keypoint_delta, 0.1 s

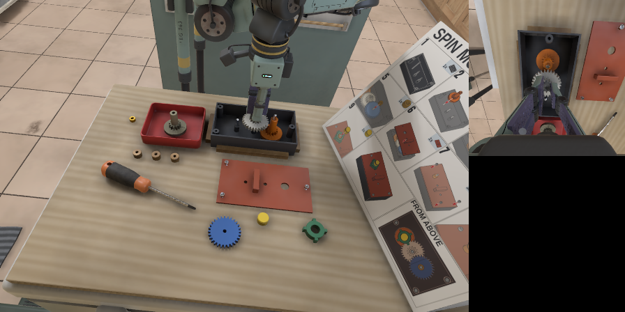R 80 423 472, 0 100 1, -3 1 -100, 11. Base. Camera 516, 5 78 63, 100 -7 0

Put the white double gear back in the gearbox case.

R500506500500500495500500504
